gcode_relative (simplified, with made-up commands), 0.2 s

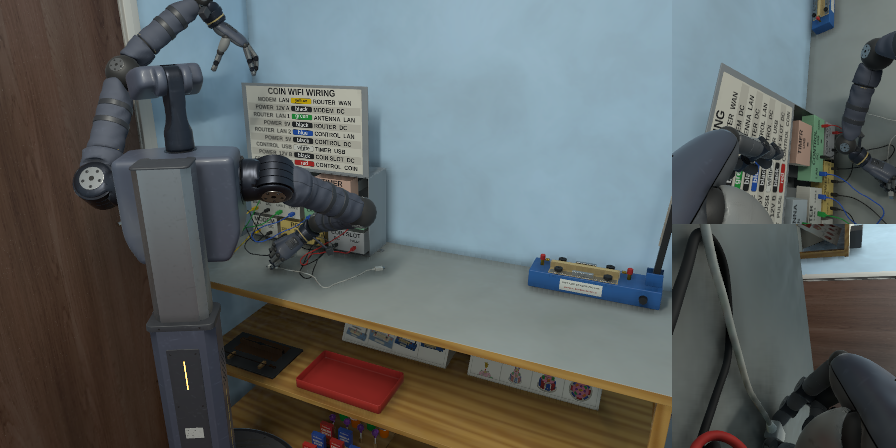R 476 -163 774, 38 59 -71, -84 54 0, 2, tips 16 34 124, 17 59 126, 7 44 67, -10 41 59, -21 40 53. L 423 -93 1450, 15 16 -97, -13 98 15, 96, tips 15 12 123, 21 -106 124, 4 -106 125, -13 -107 122, -28 -104 102. Base. Camera -1350 -373 1599, 94 -1 -35, -2 -100 -3

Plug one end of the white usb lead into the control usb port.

T1 G91 G1 X-0.5 Y-0.4 Z3.7 A0.0 B0.0 C0.0 S0.0
T1 M100 (middle) 0.0 0.0 -0.9
T1 M100 (ring) 0.1 0.9 -1.4
T1 M100 (little) -0.3 0.8 -1.1
